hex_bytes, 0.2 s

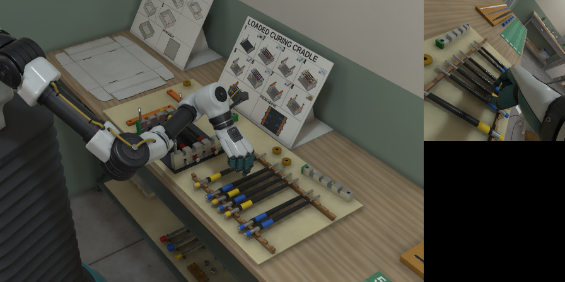R 76 1054 1299, 0 100 0, 65 0 -76, 7, tips 15 31 124, 16 62 126, 6 43 74, -10 40 66, -22 39 59. Base. Camera 1138, 0 59 81, 100 0 0

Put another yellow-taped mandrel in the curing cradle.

7F88928A08018058B4EED800800800800800800800800800800800800800800800800800800
